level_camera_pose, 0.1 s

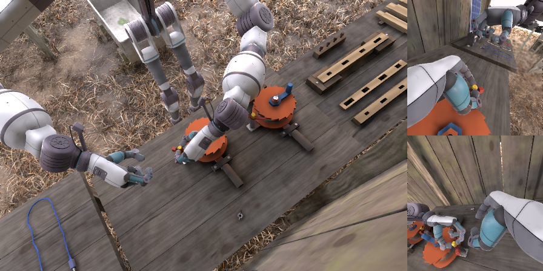R -261 697 268, 62 66 43, 57 0 -82, 16, tips 24 32 133, 26 84 135, 9 54 93. L -183 810 364, -66 71 23, 32 -1 95, 5, tips 25 -38 133, 27 -73 136, 8 -54 84. Base. Camera 910, -10 88 46, 99 11 0
R435674317562566543557500418016t500500500i500500500m500500500 L454702341434571523532499595005t500500500i500500500m500500500 B500500500

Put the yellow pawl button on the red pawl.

R435674317562566543557500418017t500499500 L454703341434571523532499595002t500498500i500502499
